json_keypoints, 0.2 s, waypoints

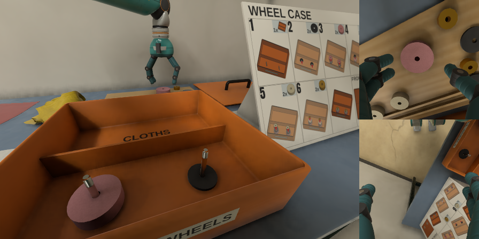R 293 -83 343, 0 0 -100, 0 100 0, 126, tips 0 -75 146, 12 74 147, -12 74 147. L 517 503 66, 0 0 -100, 56 -83 0, 74, tips 0 46 146, 12 -45 146, -12 -44 147. Base. Head 45 30. Camera 172 64 198, 61 61 -50, 71 -71 0
{"right": {"points": [293.1, -82.6, 462.7, 292.9, -155.8, 342.8, 293.1, -9.7, 342.6], "thumb": [0.0, -74.9, 145.6], "index": [11.5, 73.6, 146.7], "middle": [-11.5, 73.6, 146.7]}, "left": {"points": [516.5, 503.1, 185.5, 542.9, 464.7, 65.4, 490.3, 542.3, 65.7], "thumb": [0.0, 46.2, 145.6], "index": [11.5, -44.8, 146.5], "middle": [-11.5, -44.4, 146.6]}, "base": [0.0, 0.0, 0.000], "head": [0.786, 0.523]}

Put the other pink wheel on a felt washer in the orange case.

{"right": {"points": [293.2, -82.9, 462.7, 293.1, -155.8, 342.6, 293.3, -9.7, 342.7]}, "left": {"points": [515.9, 506.1, 153.5, 543.6, 467.2, 33.7, 490.2, 545.1, 33.4], "thumb": [0.0, 46.5, 145.6], "index": [11.5, -45.7, 146.4], "middle": [-11.5, -45.4, 146.6]}, "base": [-0.4, 0.1, 0.000], "head": [0.787, 0.518]}
